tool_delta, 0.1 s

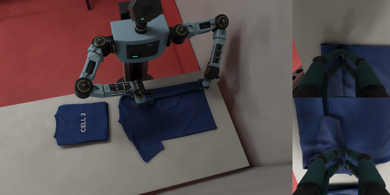R 25 1262 466, 8 99 -10, 23 -12 -97, 0, tips 18 -2 130, 19 10 133, -19 14 130, -19 -1 130. L 478 1306 628, 0 100 1, 23 1 -97, 0, tips 19 2 131, 19 -7 132, -19 -6 133, -19 9 133. Base. Camera 1362, 5 93 38, 100 -5 0

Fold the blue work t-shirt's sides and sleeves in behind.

R498514517500500500500t501523484i500461472m500467479r500532474 L499509506500500500500t500475483i500538471m500539470r500460471 B500500500
